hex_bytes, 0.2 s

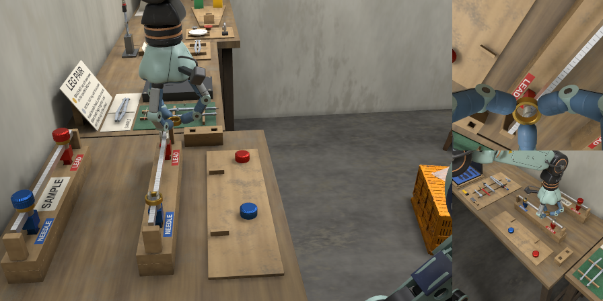R -104 349 699, 1 100 0, -99 1 -15, 23, tips 0 -20 132, 16 9 131, -16 9 131. Camera 477, -2 50 86, 100 3 0

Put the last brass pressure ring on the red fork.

6F98B07E08027ED8D0F18800800800800800800800800800
